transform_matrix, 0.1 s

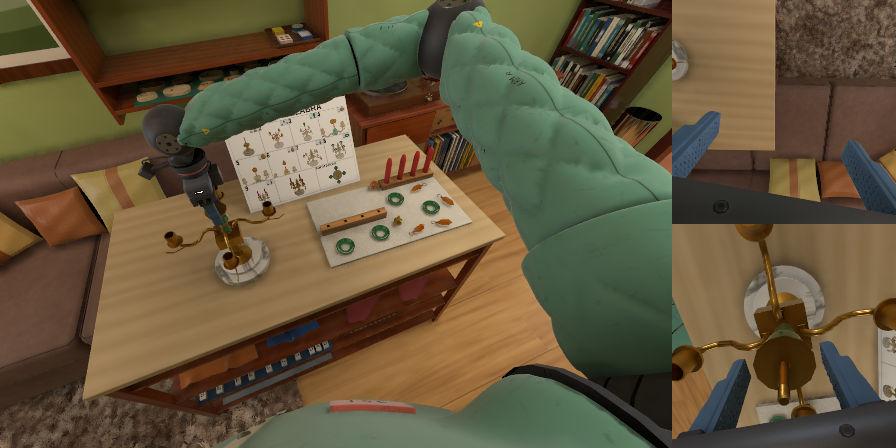R 613 164 238, 0 0 -100, 97 24 0, 64. L 538 598 556, 0 0 -100, 0 100 0, 110. Base. Head -9 50. Camera 137 -63 707, 63 -8 -78, -16 -99 -3
right matrix: -0.236 0.972 -0.002 0.613 0.972 0.236 0.003 0.164 0.004 -0.001 -1.000 0.238; gripper: 0.064
left matrix: -1.000 -0.002 -0.002 0.538 -0.002 1.000 0.000 0.598 0.002 0.000 -1.000 0.556; gripper: 0.110
base: 0.000 0.000 0.000
head: -0.163 0.875

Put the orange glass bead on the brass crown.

right matrix: -0.236 0.972 -0.003 0.614 0.972 0.236 0.003 0.164 0.004 -0.002 -1.000 0.254
left matrix: -1.000 -0.005 -0.001 0.537 -0.005 1.000 0.000 0.599 0.001 0.000 -1.000 0.557
